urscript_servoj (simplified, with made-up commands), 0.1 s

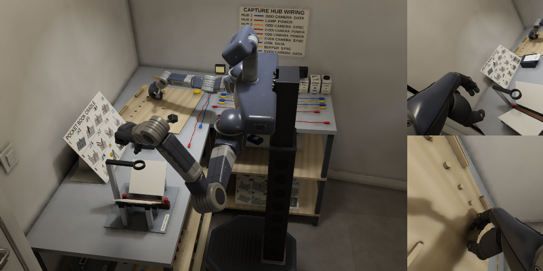R joints 43 68 -57 23 32 -39 -13, 647 -618 32, -7 -46 -89, 99 -17 1, 21, tips 16 29 124, 25 67 125, 6 64 124, -10 41 58, -21 41 53. L joints 81 89 -29 82 110 -100 -21, 402 399 461, 28 -19 -94, -77 54 -34, 39, tips 15 -20 125, 24 -73 126, 7 -73 125, -10 -41 66, -21 -39 60. Torso joints 558. Base. Camera -67 1369 1260, 17 -78 -60, -98 -18 -5
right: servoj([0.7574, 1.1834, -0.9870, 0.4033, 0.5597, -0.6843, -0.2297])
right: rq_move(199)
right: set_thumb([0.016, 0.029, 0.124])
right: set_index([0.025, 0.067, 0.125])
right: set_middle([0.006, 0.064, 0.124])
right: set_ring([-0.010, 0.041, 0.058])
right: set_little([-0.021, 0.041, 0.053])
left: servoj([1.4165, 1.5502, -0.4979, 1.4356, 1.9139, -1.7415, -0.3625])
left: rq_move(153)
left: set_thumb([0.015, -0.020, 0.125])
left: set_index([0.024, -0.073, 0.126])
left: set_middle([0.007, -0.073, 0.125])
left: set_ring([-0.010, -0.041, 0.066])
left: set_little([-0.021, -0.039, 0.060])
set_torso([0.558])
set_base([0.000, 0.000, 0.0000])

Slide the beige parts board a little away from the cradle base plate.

right: servoj([0.6380, 1.2733, -0.9171, 0.1107, 0.6623, -0.5670, -0.3941])
right: rq_move(239)
right: set_thumb([0.016, 0.046, 0.119])
right: set_index([0.022, 0.057, 0.122])
right: set_middle([0.006, 0.060, 0.123])
right: set_ring([-0.010, 0.042, 0.056])
right: set_little([-0.021, 0.041, 0.051])
left: set_thumb([0.015, -0.020, 0.124])
left: set_index([0.024, -0.073, 0.125])
left: set_ring([-0.010, -0.041, 0.067])
set_base([0.000, 0.000, -0.0003])
